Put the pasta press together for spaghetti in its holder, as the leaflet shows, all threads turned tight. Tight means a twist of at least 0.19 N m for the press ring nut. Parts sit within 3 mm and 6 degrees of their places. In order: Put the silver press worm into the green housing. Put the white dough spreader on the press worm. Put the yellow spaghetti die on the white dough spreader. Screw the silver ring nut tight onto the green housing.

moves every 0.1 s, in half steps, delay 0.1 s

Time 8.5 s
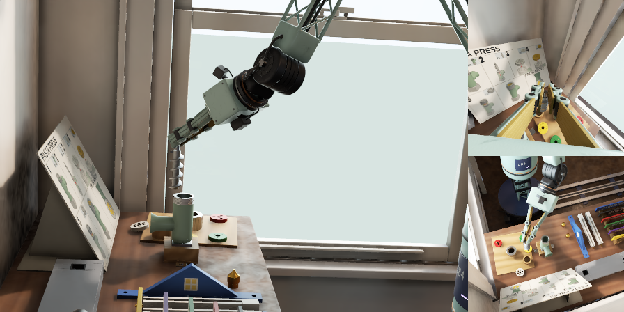C514 R475599703435558549560500580011e588448671

R522448407500486500500
R522464407499486499500
R520486413499488499500
R511516443
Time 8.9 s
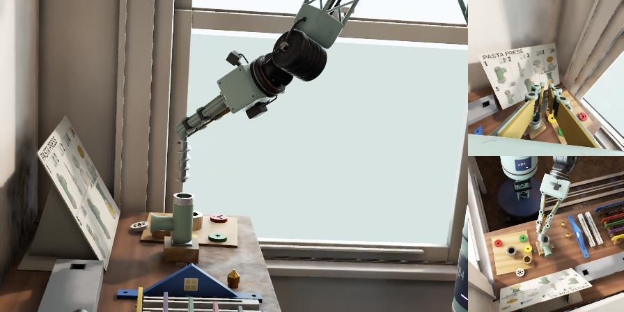C514 R480592684431559543553500585011e599442665

R504534474500496500500
R500530494
hold
hold
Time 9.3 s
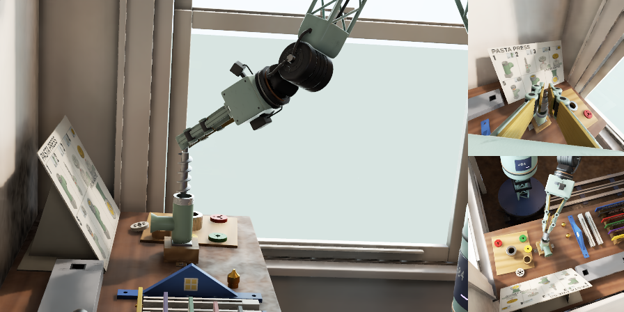C514 R481597681430558542551500586011e596445662

hold
R500506500
R501512499
R501518499
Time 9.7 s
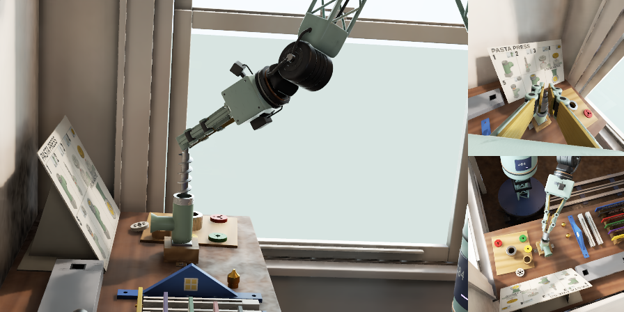C514 R481598681431559542551500586011e595445662

R501520499
R500528500
R501538501
R500550500
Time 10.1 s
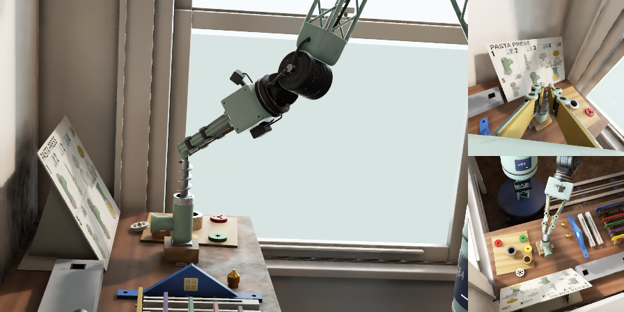C514 R481604681430559542551500586011e590448661

R500556500
R500560500
R500558500
R500552500
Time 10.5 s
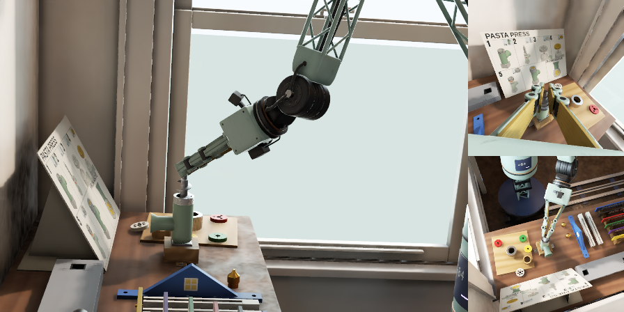C514 R481616681430558542551500586011e580456657

R500546500
R503532500
R503518500
R501508501
